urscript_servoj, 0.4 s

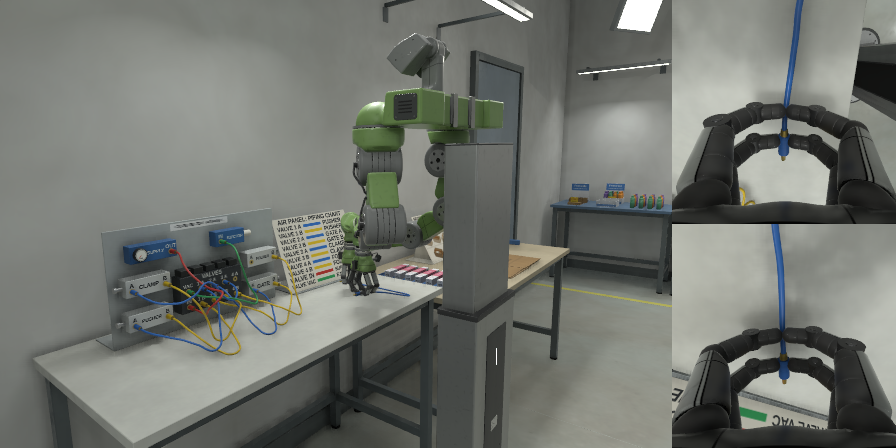R joints 3 -8 52 54 42 -121 -74, 508 -221 33, 0 0 -100, -38 92 0, 0, tips 18 -9 132, 18 7 131, -18 11 130, -18 -12 130. L joints -47 -28 89 30 35 -110 74, 348 -88 55, 0 0 -100, -99 16 0, 0, tips 18 9 131, 18 -6 131, -18 -11 129, -18 12 130. Torso joints 802. Base. Camera -610 1202 578, 63 -76 -16, -77 -64 -2
servoj([0.0548, -0.1450, 0.9159, 0.9462, 0.7269, -2.1176, -1.2930]) # right
rq_move(255) # right
set_thumb([0.018, -0.009, 0.132]) # right
set_index([0.018, 0.007, 0.131]) # right
set_middle([-0.018, 0.011, 0.130]) # right
set_ring([-0.018, -0.012, 0.130]) # right
servoj([-0.8209, -0.4952, 1.5508, 0.5281, 0.6189, -1.9260, 1.2834]) # left
rq_move(255) # left
set_thumb([0.018, 0.009, 0.131]) # left
set_index([0.018, -0.006, 0.131]) # left
set_middle([-0.018, -0.011, 0.129]) # left
set_ring([-0.018, 0.012, 0.130]) # left
set_torso([0.802])
set_base([0.000, 0.000, 0.0000])

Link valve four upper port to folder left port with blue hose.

servoj([0.0483, -0.1483, 0.9324, 0.9444, 0.7340, -2.1357, -1.2720]) # right
set_thumb([0.018, 0.014, 0.113]) # right
set_index([0.018, -0.025, 0.102]) # right
set_middle([-0.018, -0.018, 0.106]) # right
set_ring([-0.018, 0.018, 0.106]) # right
servoj([-0.8161, -0.5080, 1.5672, 0.5344, 0.6262, -1.9403, 1.2728]) # left
set_thumb([0.018, -0.013, 0.113]) # left
set_index([0.018, 0.025, 0.101]) # left
set_middle([-0.018, 0.017, 0.106]) # left
set_ring([-0.018, -0.017, 0.106]) # left
set_base([0.000, 0.000, 0.0001])
